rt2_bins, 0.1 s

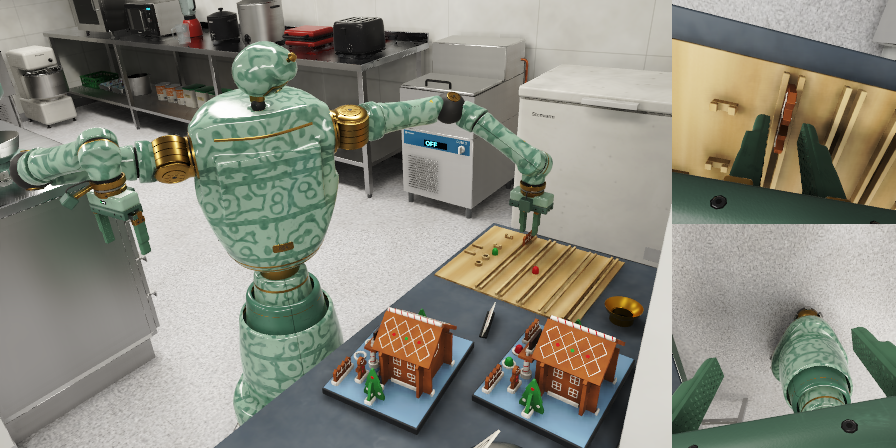R 360 -361 322, 0 0 -100, -76 -65 0, 110. L 274 707 53, -1 0 -100, 86 51 -1, 25. Base. Camera 1494 -182 871, -86 22 -47, 29 95 -9

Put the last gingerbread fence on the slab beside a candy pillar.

0 128 128 128 128 128 128 0 129 129 123 128 128 128 196 128 128 128
